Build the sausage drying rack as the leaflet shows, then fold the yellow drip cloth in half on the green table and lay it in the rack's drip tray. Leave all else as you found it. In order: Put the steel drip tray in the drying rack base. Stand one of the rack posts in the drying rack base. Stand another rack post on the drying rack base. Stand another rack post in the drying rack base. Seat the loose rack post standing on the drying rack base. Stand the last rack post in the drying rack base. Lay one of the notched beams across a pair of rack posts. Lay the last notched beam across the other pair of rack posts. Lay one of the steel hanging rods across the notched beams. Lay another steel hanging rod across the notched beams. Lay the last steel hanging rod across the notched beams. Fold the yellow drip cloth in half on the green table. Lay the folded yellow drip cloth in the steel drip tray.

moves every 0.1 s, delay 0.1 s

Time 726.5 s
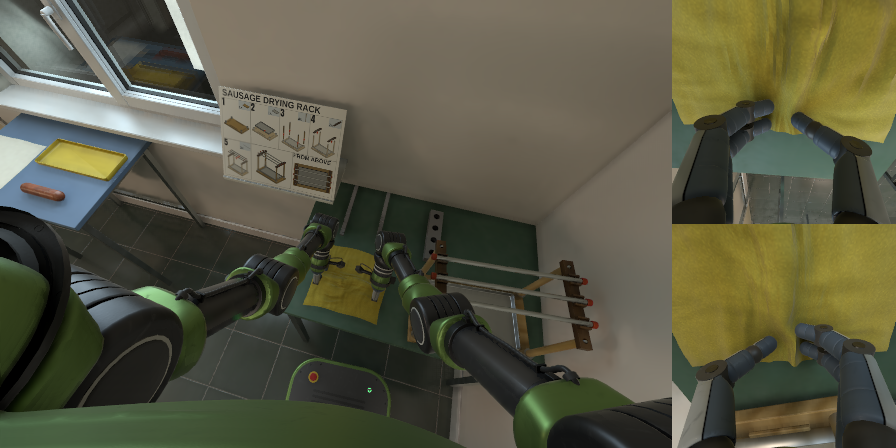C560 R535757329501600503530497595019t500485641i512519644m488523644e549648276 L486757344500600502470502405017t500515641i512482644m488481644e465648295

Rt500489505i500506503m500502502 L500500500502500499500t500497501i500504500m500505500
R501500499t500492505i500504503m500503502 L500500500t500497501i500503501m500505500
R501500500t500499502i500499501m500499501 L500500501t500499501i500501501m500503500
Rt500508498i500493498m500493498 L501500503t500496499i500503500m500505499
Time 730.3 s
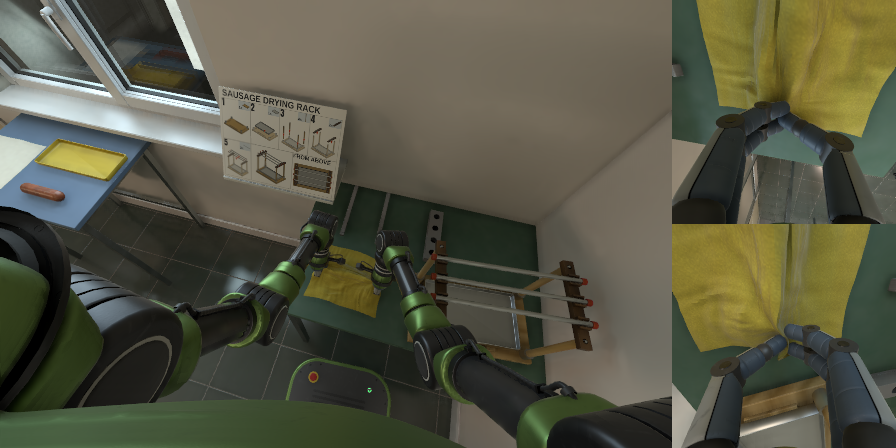C560 R536749331505599515529484594000t500494642i512509645m488510645e550654262 L487749347504599515470515406000t500502642i512497644m488494645e460655283

L501502504498500500500t500491495i500506497m500509496
L503504508496500501500t500505500i500494500m500497499
L504506512495500501500t500520504i500480503m500483502
L504505512494500502500t500521504
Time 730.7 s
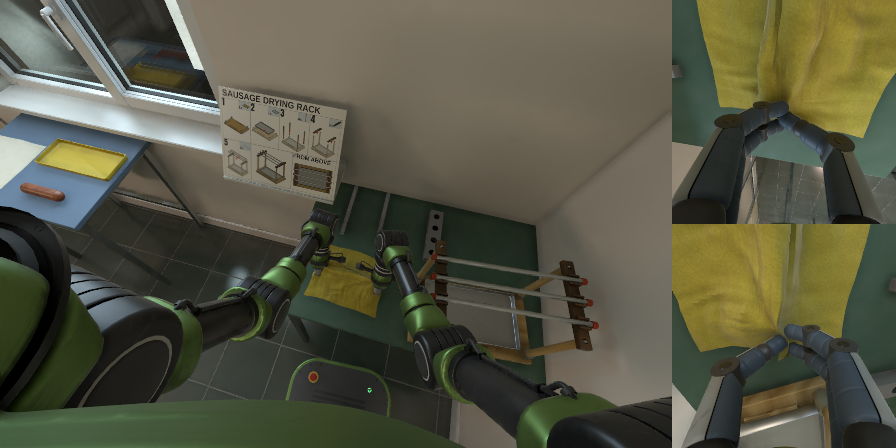C560 R536749331505599515529484594000t500494642i512509645m488510645e550654262 L488750348504599512470513405000t500504641i512495644m488494644e461653285

L502503508t500522503i500480502m500481502
Li500488501
L500499500
hold
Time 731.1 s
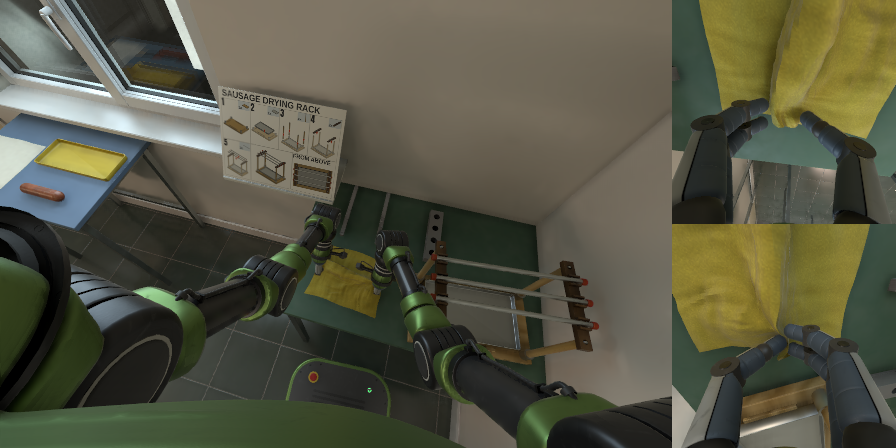C560 R536749331504599515529484594000t500494642i512509645m488510645e550654261 L488751350502600508470508405037t500528645i512474646m488474647e464648294

hold
hold
hold
hold
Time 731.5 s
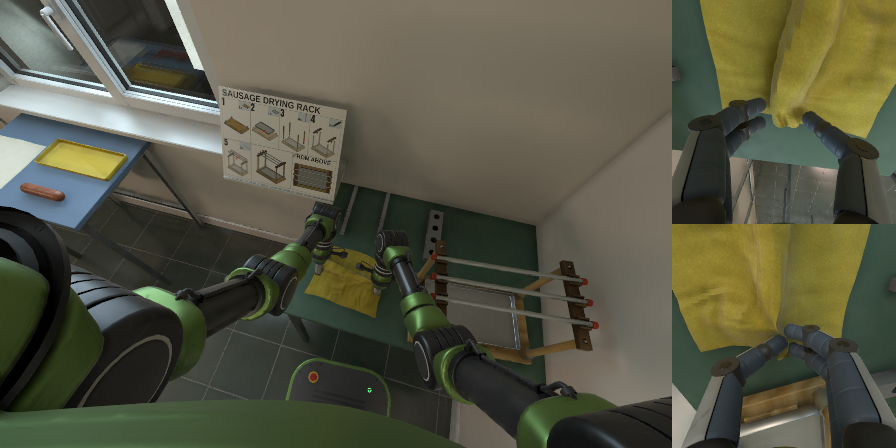C560 R536749331505599515529484594000t500494642i512509645m488510645e550654261 L489751351502600508470508405040t500529645i512472647m488472647e465648295

hold
hold
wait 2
L500505497498500500500t500501500i500498500m500498500
L499510496496500501500
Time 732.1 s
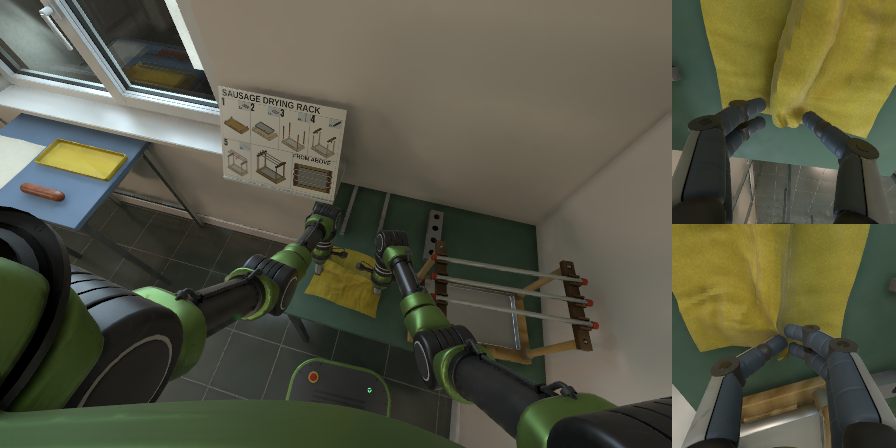C560 R536749331505599515529484594000t500494642i512509645m488510645e550654261 L489751351502600508470508405040t500529645i512472647m488472647e465648295

L499515497496500501500
L499514497496500501500i500501500m500501500
L499509496t500496499i500504499m500504499e514473534
Lt500497500i500503500m500503500e506488515
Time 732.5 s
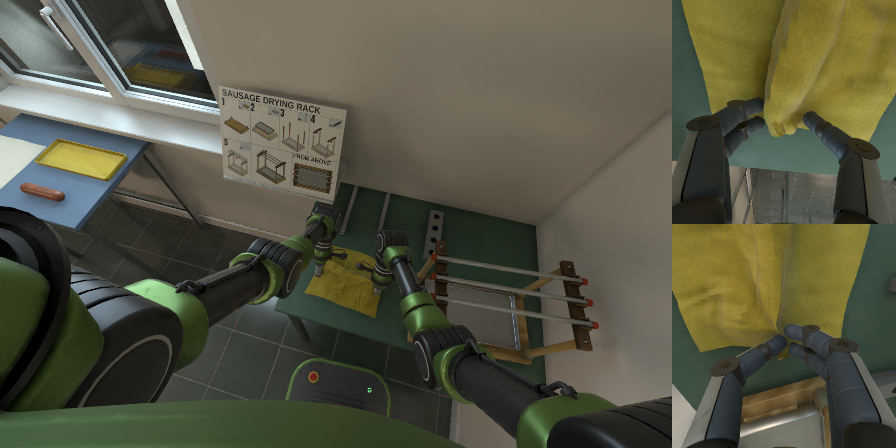C560 R536749331505599515529484594000t500494642i512509645m488510645e550654261 L488755350501600504470504405043t500530645i512471647m488471647e468642304

L499500495500500500500e498506493
L499499495t500492499i500505499m500505499e495511487
L499500495t500485496i500511497m500511497e495509487
L499500495501500500500t500484495i500512497m500512497e496508489
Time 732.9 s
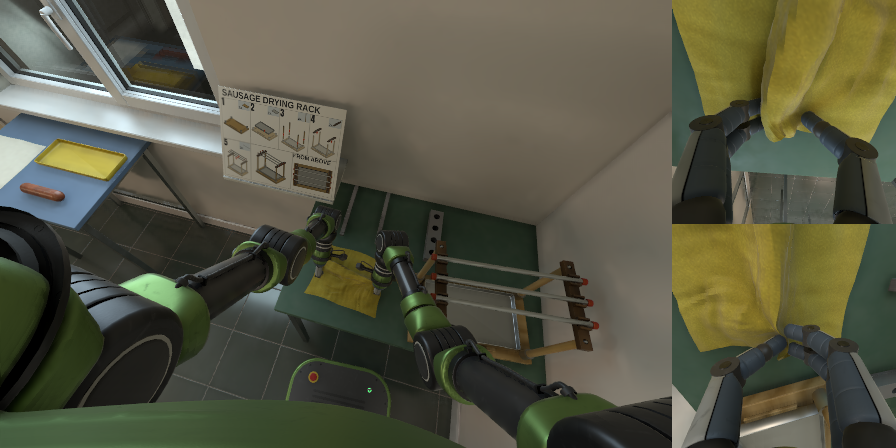C560 R536748331504599515529484594000t500494642i512509645m488510645e550654261 L488756350501600503470503405036t500527645i512474646m488474646e469640307

Lt500487496i500511498m500511498e497506491
L499499496501500500500t500492498i500508499m500508499
L499499496t500494499i500507499m500507499
Lt500495499i500506499m500506499
